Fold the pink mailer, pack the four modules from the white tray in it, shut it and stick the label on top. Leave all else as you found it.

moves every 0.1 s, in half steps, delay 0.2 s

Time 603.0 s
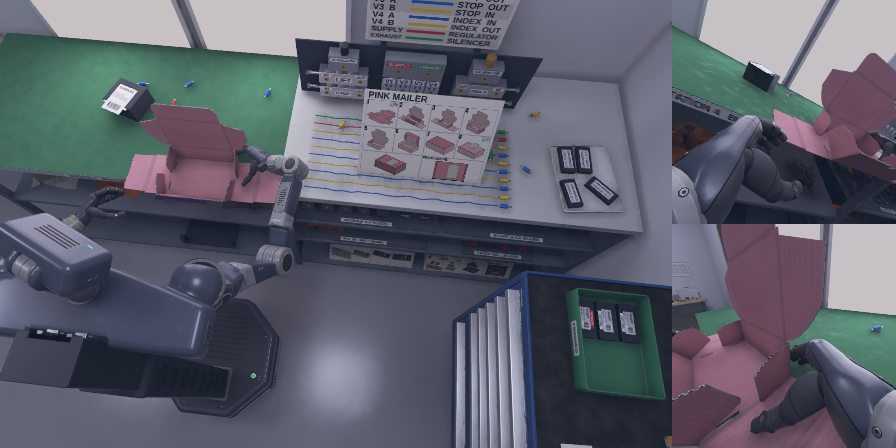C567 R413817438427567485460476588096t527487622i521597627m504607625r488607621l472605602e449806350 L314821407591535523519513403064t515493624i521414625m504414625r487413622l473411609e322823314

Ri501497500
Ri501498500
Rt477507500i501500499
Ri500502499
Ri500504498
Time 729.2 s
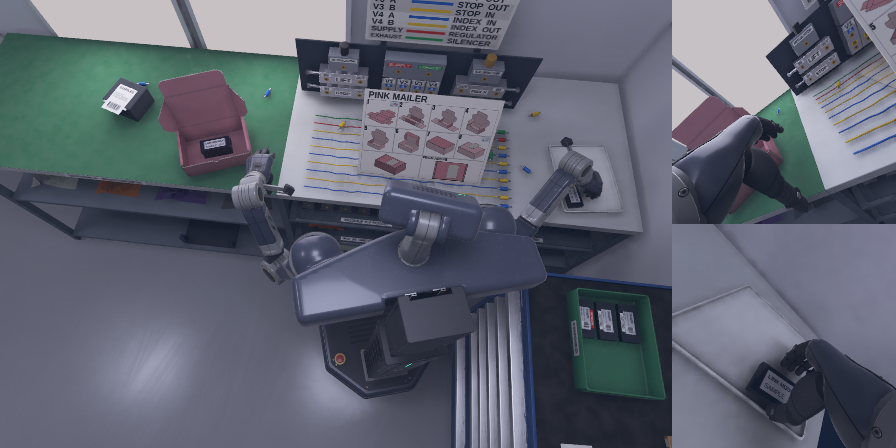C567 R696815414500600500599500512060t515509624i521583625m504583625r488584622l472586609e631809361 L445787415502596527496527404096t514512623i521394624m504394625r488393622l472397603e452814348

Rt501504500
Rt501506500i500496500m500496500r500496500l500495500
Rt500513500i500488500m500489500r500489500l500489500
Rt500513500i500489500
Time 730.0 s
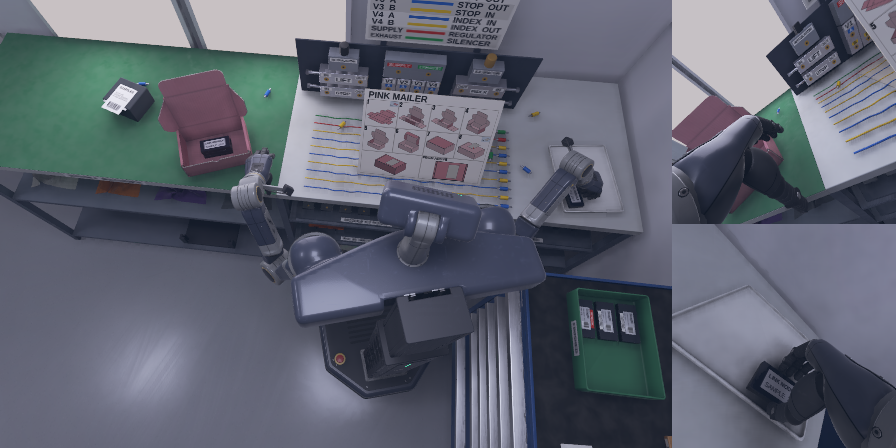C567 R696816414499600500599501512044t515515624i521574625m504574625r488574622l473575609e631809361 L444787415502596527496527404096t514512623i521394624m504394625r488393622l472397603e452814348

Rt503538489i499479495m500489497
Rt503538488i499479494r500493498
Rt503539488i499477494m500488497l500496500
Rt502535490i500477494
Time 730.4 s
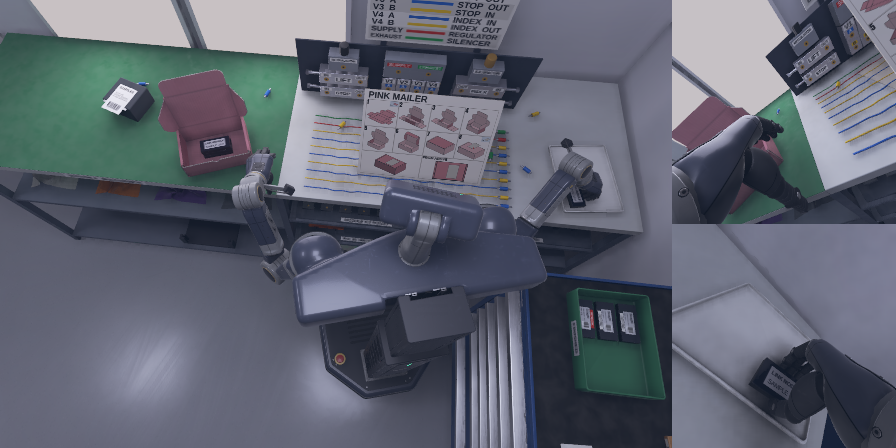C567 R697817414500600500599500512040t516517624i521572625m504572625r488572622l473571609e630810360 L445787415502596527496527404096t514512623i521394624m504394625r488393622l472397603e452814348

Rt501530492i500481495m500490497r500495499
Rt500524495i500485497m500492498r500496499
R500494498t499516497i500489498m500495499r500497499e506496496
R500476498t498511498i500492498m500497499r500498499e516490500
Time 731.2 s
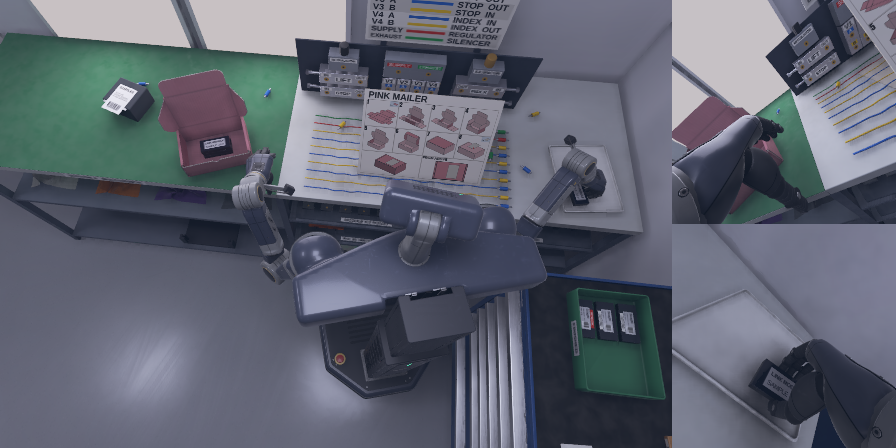C567 R697810414500600500599500512042t515514624i521571625m504571625r487570621l473567609e633807361 L445786416502596526496527404096t514512623i521394624m504394625r488393622l472397603e452814348

R501422456503512466500t501521496i500489498m500495499r501497499
R499452468501510474500t502522496
Rt502522496i499488497m500493498l500499500
Rt501521496
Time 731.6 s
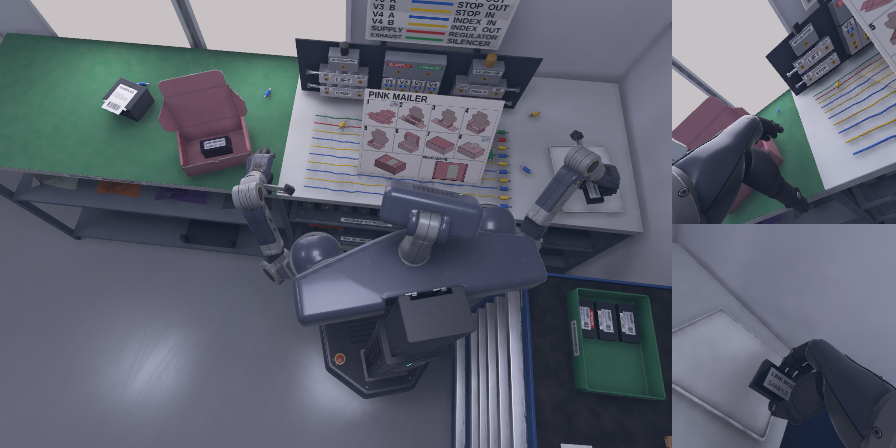C567 R698794407516599501599484506041t514515624i521571626m504571625r488571622l473567609e637805360 L445787415502596527496527404096t514512623i521394624m504394625r488393622l472397603e452814348

Rt501519497m501494499r500498500
Ri500489498
hold
Rt501518497i500490498r500497499 B500502500
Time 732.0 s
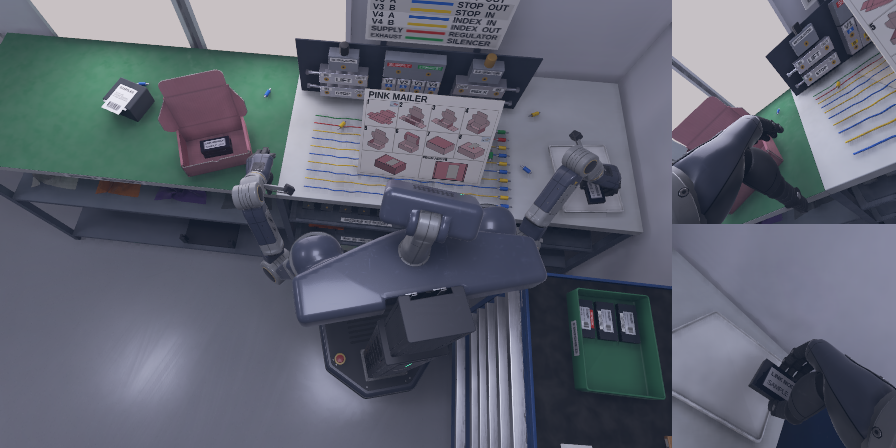C567 R698793407517599501598483506041t515515624i521571625m504571625r488571622l473566609e637805360 L445787416501596526496527404096t514512623i521394624m504394625r488393622l472397603e452814348

Rt501517498m500495499 B501507500
Rt500515498i500491498 B503515499
Rt500514498r500498500 B505523498
Rt500514498i500492498m500496498r500499500 B506531498
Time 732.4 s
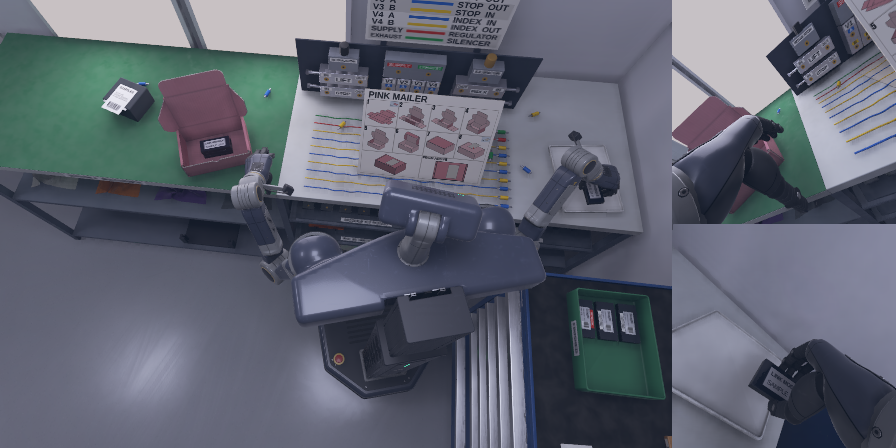C567 R697794406517599501598483506041t515515624i521571626m504571626r488570622l473566609e635805360 L444786415501596527496527404096t514512623i521394624m504394625r488393622l472397603e450814348

Rm500497499 B507539498
Rt500513499i499493499 B509545498
Rt500516498i499492499m500496499r500498499 B510551497
Rt500518497i499491498 B511556497
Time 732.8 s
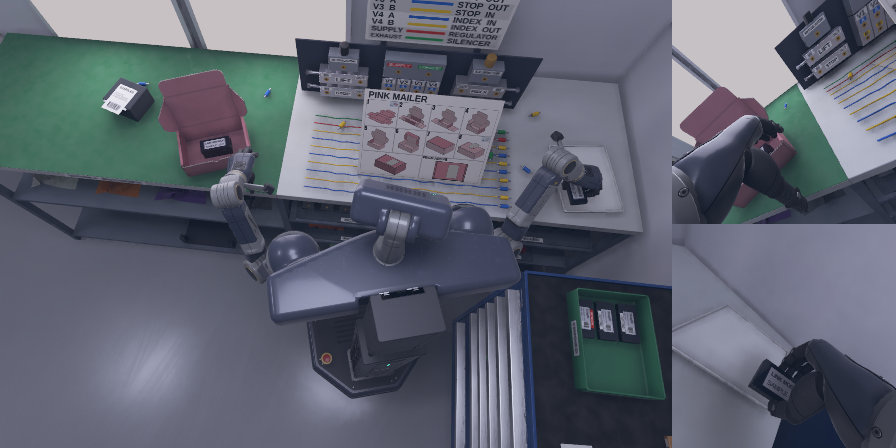C567 R682793406517599500598483505041t515515624i521571625m504571625r488571622l473566609e623805360 L429787417502596526496527404096t514512623i521394624m504394625r488393622l472397603e438814349

Rt500516498 B511560496
Rt500515498i500491498r500499500 B512564496
Rt500513498i500492498 B513567496
B513569496
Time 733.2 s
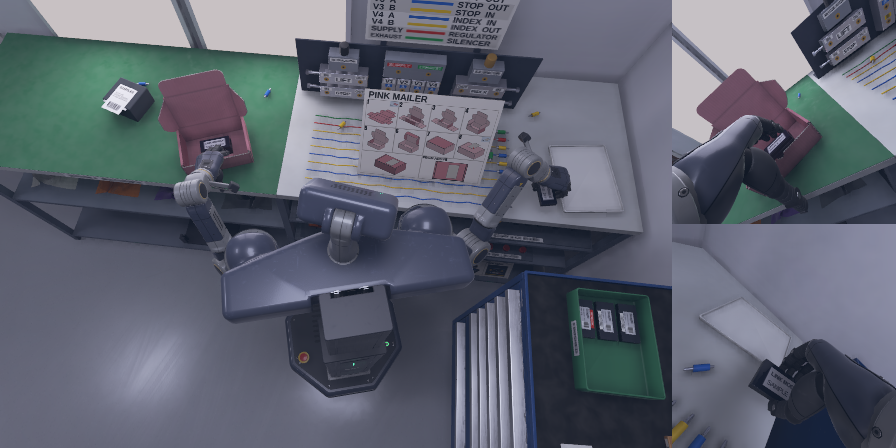C567 R658793405517599500598483504041t515515625i521571626m504571625r488571622l473566609e599805359 L404787418502596526495526404096t514512623i521394624m504394625r488393622l472397603e414814350

B513569496
Rt501516498 B514569496
Rt501518497i500491498r500498500 B514568496
Rt501519497i500490498m500495498 B513567496
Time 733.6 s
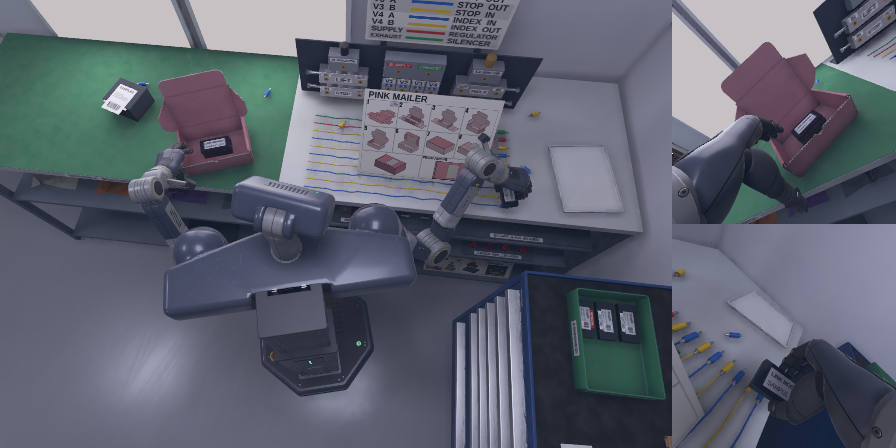C567 R628793404517599500598483503042t514514624i521571625m504571625r488571622l473566609e569805359 L375787421502596526494527404096t514512623i521394624m504394625r488393622l472397603e384814353

B512564497
Rt501518497r500497499 B511560497
B510555497
B510550497
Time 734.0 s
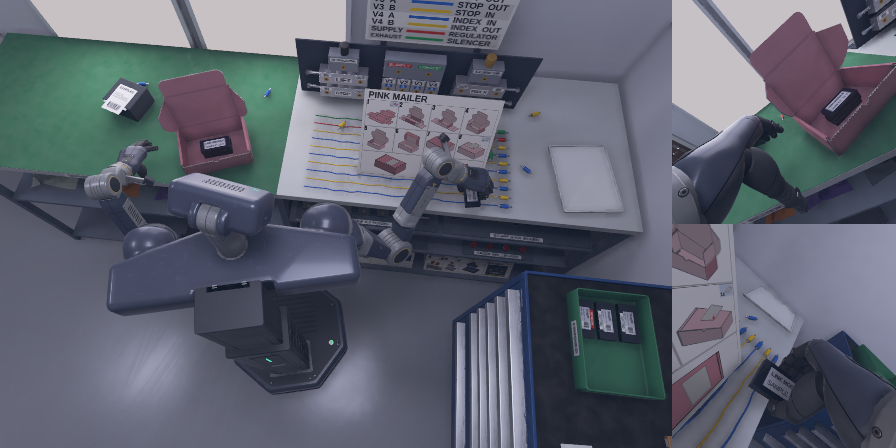C567 R600793404517599500598483502041t515515624i521571625m504571625r487571622l473566609e540805360 L347787423503596526492527404096t514512623i521394624m504394625r488393622l472397603e354814355

B509544497
B507537498
R502500498 B505530499
B504523499
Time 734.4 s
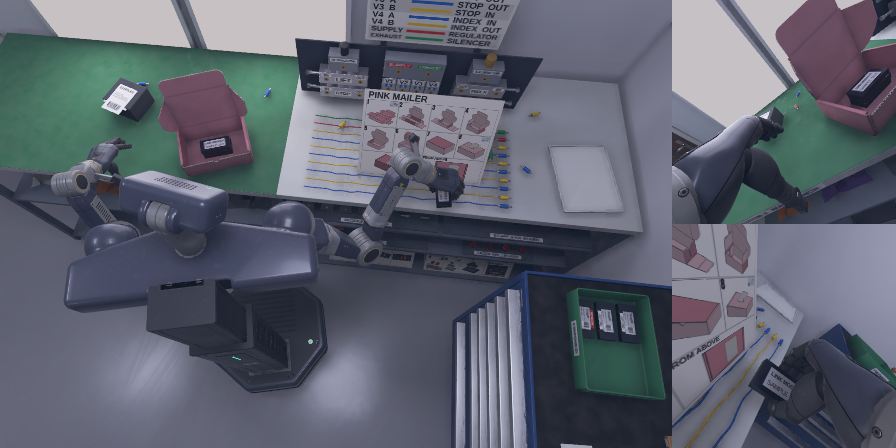C567 R579793404517598500598483501041t515515624i521571625m504571625r487570622l473566609e517805360 L326787426503596526492527404096t514512623i521394624m504394625r488393622l472397603e332814357

B503515499
B502507499
hold
hold
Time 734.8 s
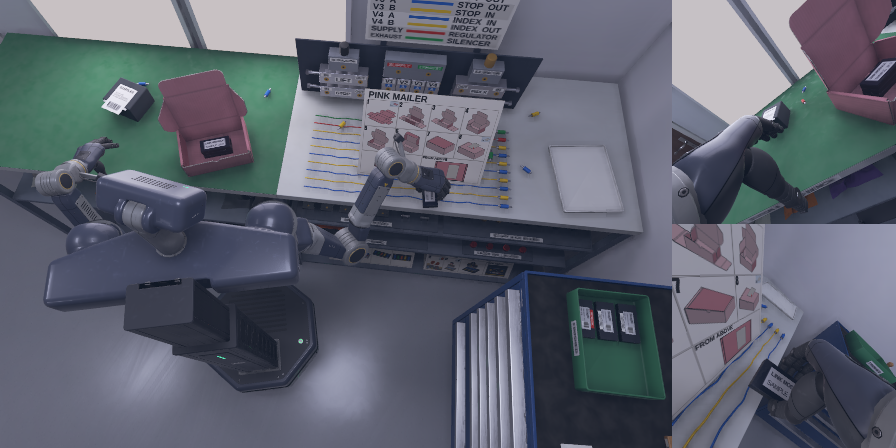C567 R570793404517598500598483501041t515515624i521571625m504571625r487570622l473566609e507805361 L317787426503596526491527404096t514512623i521394624m504394625r488393622l472397603e322814358

hold
hold
hold
R454498519502490498500
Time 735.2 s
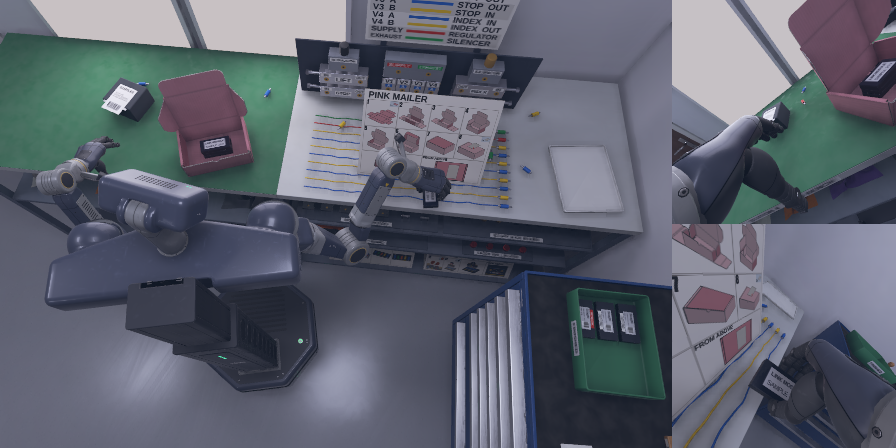C567 R571793404517599500599483500041t515515624i521571625m504571625r487570622l473566609e507805361 L318786426503596526491527404096t514512623i521394624m504394625r488393622l472397603e321814359

R415498540502480494500
R397498550502476492500
R395496548502476494500
R397498546502478496500e474516509
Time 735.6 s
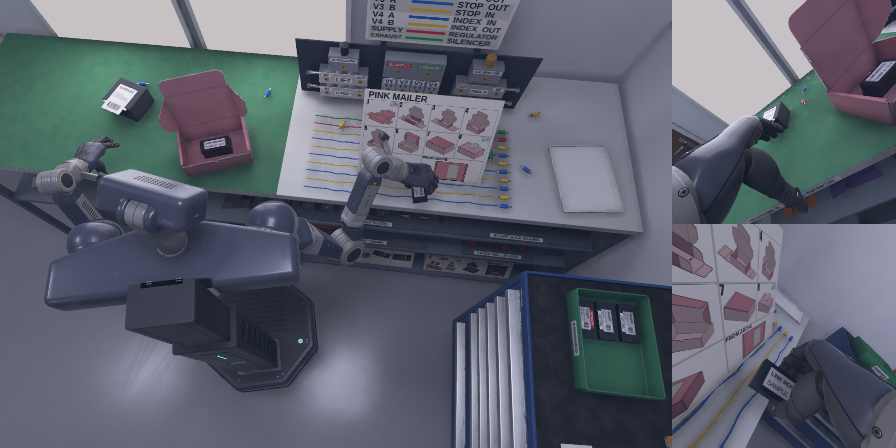C567 R559793410520598502597480510041t515515624i521571625m504571625r487570622l473566609e503808362 L318787426503596526491527404096t514512623i521394624m504394625r488393622l472397603e321814359

R399498548502478494500e478512508
R399500548502476494500e476512514
R399498548502476496500e478510518
R399498548502476496500e482506520
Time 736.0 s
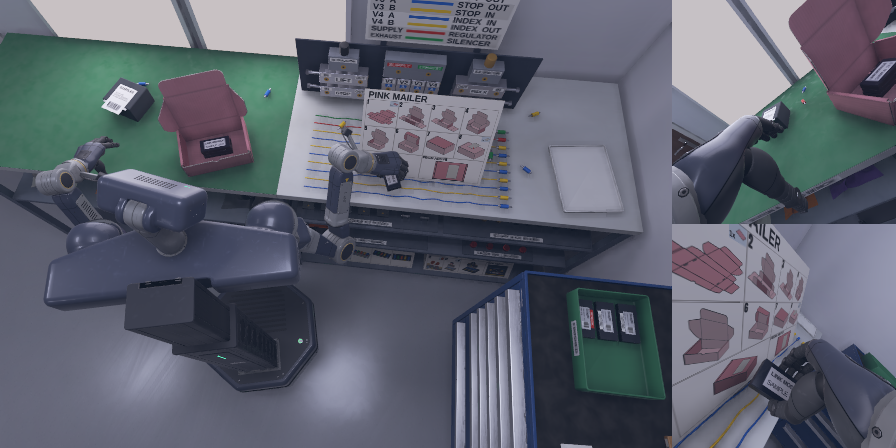C567 R537793421524597508593475526041t515515624i521571625m504571625r487570622l473566609e496812364 L318787426503596526491527404096t514512623i521394624m504394625r488393622l472397603e321814359

R399498548504476494500e482502524
R401500546502478494500e485502528
R401498546502478496500e487498532
R399498546502476496500e487494534
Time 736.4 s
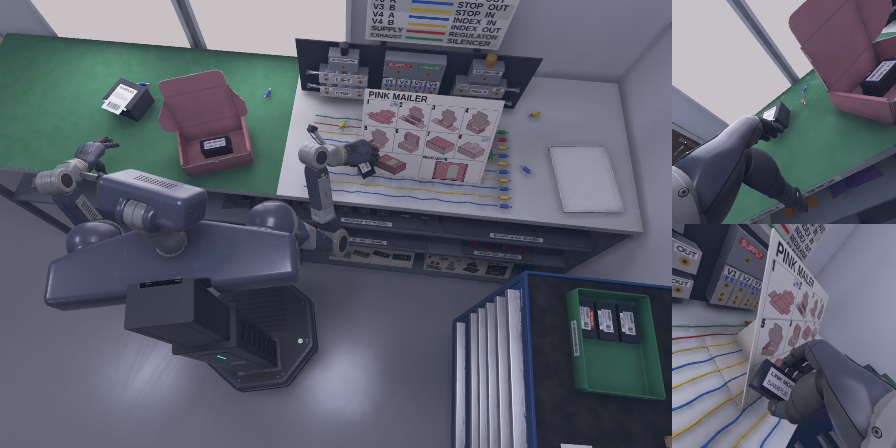C567 R515793432527595514586470541041t515515624i521571625m504571625r487570622l473566609e492813368 L318787426503596526491527404096t514512623i521394624m504394625r488393622l472397603e321814359

R399498544502474494500e487494536
R397498540504470496500e485496532
R397498534502466498500t500518497i499489498r501499500e485496528
R395498528502462500500e483494526
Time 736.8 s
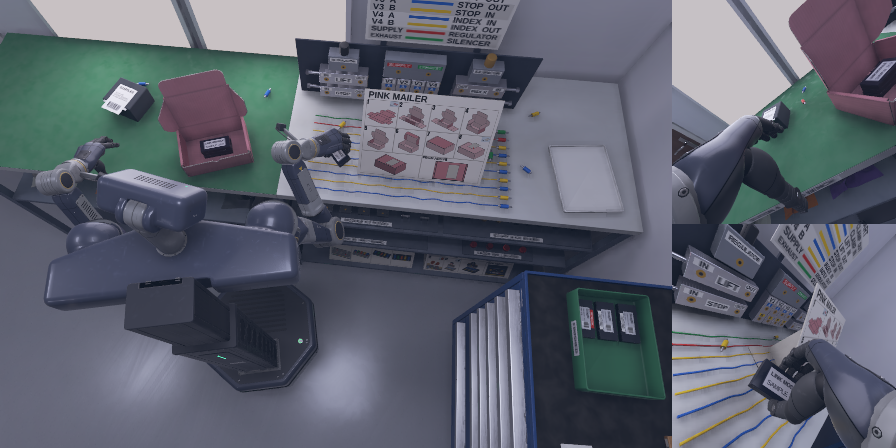C567 R493793443528594520575466556041t515515624i521571625m504571625r487570622l473566609e489812375 L318787426503596526491527404096t514512623i521394624m504394625r488393622l472397603e321814359

R394498526502462500500e483496526
R394498526502462500500e483494528
R394498526502462500500e483492530
R394498524502460500500t500516498i500491498e483492530
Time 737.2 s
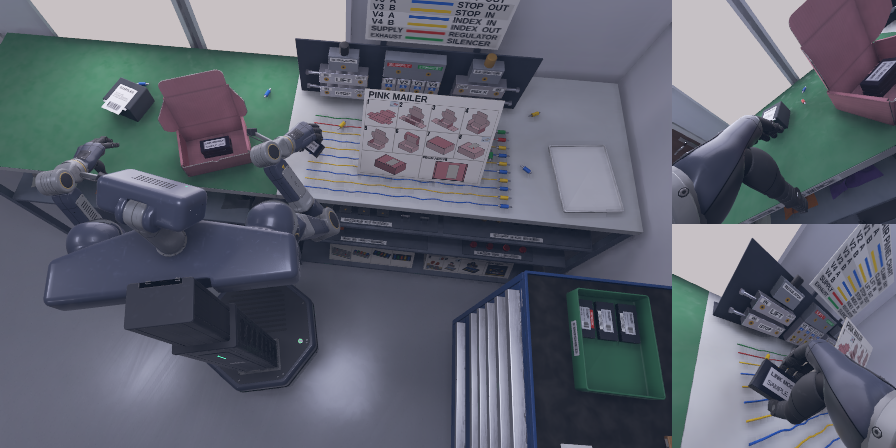C567 R470792450522593528557464574041t515515624i520571626m504571625r488571622l473566609e485811381 L318787426503596526491527404096t514512623i521394624m504394625r488393622l472397603e321814359

R394498522502460500500e481490528
R396500512500462500500e479490528
R396498500496462502500t500515498m500496499e477488530
R396498488492460502500e475486533
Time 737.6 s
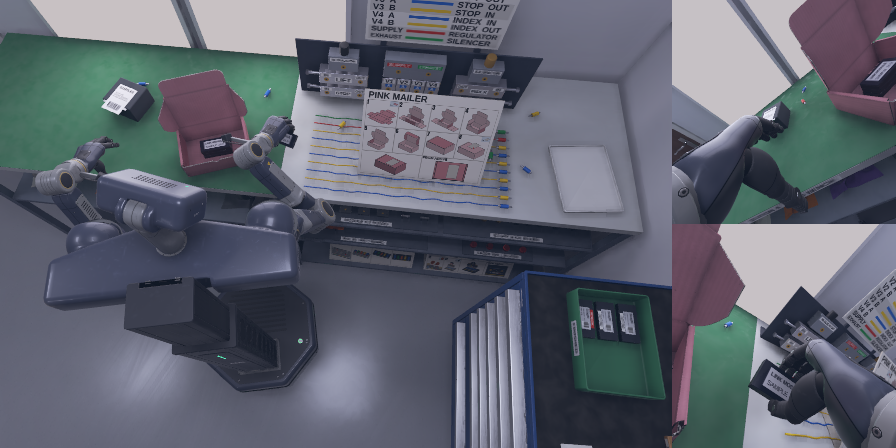C567 R446792456513593534533463587041t515515624i521571626m504571625r488571622l473566609e481809388 L318787427503596526491527404096t514512623i521394624m504394625r488393622l472397603e321814359

R396498480492460502500e471484533
R396500476490462502500e467484533
R398500480488462502500e463480535
R398502494482466500500e455470543
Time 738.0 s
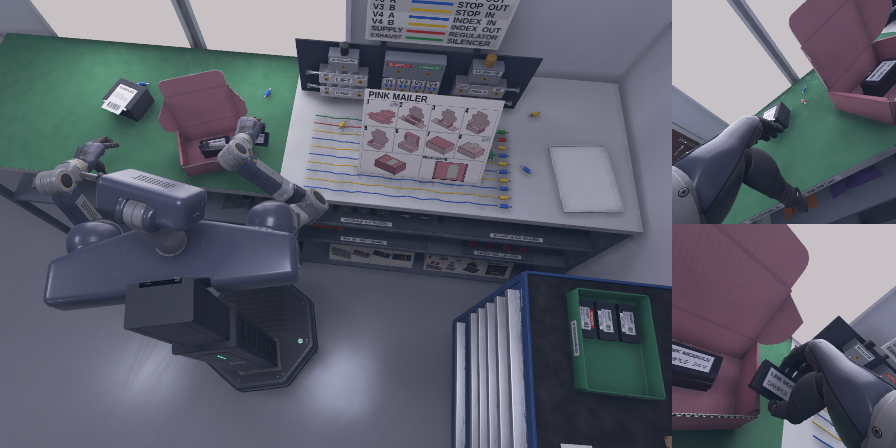C567 R423793454503595531506469595041t514514624i521571626m504571625r488571622l473566609e475806395 L318787426503596526491527404096t514512623i521394624m504394625r488393622l472397603e321814359

R400506510474472499500e445460551
R406514526468476497500e441452551
R417522534466480495500
R441530527476488496500
